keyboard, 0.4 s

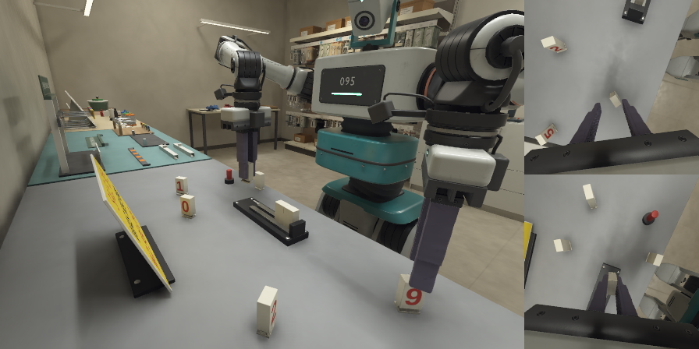R -36 208 629, 0 100 0, 67 0 74, 17. L 216 219 279, -1 100 0, 50 0 87, 50. Base. Camera 303, 1 32 95, 100 -2 0

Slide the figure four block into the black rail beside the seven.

R> d7 f39 s14 e10 x17 L> d2 f1 s3
